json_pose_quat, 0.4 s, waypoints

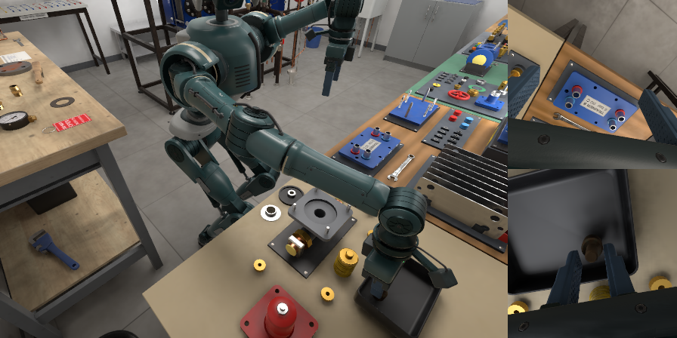R 645 -454 827, 17 -6 -98, -34 -94 0, 26. L 396 10 1022, 0 0 -100, 0 100 0, 110. Base. Camera 507 -779 1354, -31 67 -67, 90 43 1
{"right": {"position": [0.645, -0.454, 0.827], "rotation": [0.015, 0.981, -0.171, 0.087], "gripper": 0.026}, "left": {"position": [0.396, 0.010, 1.022], "rotation": [0.000, 0.001, -1.000, 0.000], "gripper": 0.110}, "base": [0.000, 0.000, 0.000]}

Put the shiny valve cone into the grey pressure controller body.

{"right": {"position": [0.641, -0.445, 0.857], "rotation": [0.014, 0.981, -0.171, 0.087]}, "left": {"position": [0.395, 0.009, 1.022]}}
